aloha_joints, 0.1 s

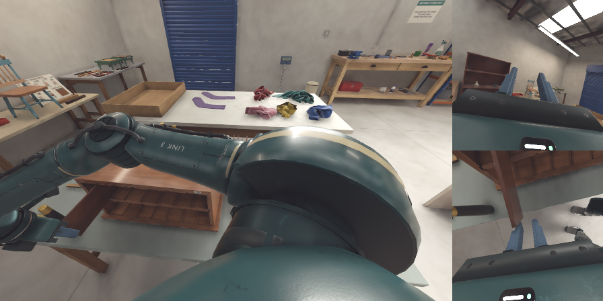R joints 91 -6 -116 52 93 -79 125, 563 -16 201, 12 -27 -96, -92 -40 0, 20. L joints 71 68 -52 129 -12 -50 86, 521 260 667, 89 -9 46, -10 -100 0, 42. Torso joints 382. Base. Head -60 39. Camera 72 -74 662, 39 -68 -63, -87 -50 0
[1.244, 1.188, -0.913, 2.246, -0.202, -0.866, 1.496, 0.38, 1.594, -0.097, -2.030, 0.914, 1.626, -1.383, 2.179, 0.18, 0.382, 0.000, 0.000, 0.000, -1.049, 0.676]

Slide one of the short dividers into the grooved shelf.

[1.239, 1.189, -0.913, 2.247, -0.210, -0.867, 1.501, 0.38, 1.598, -0.036, -2.042, 0.932, 1.623, -1.362, 2.138, 0.18, 0.384, 0.000, 0.000, 0.000, -1.048, 0.676]
